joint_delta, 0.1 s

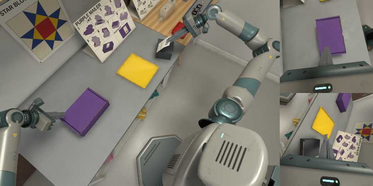R joints 81 98 -68 105 -56 64 -116, 511 -520 200, 52 52 -68, 64 29 71, 0. L joints 105 42 -100 84 -61 75 -47, 681 197 155, 2 -41 -91, -100 -6 0, 0. Torso joints 595. Base. Camera 249 131 911, 24 -33 -91, -79 -62 1

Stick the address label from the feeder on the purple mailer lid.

R488446537613357434748499 L500500500500500500500501 B500500500
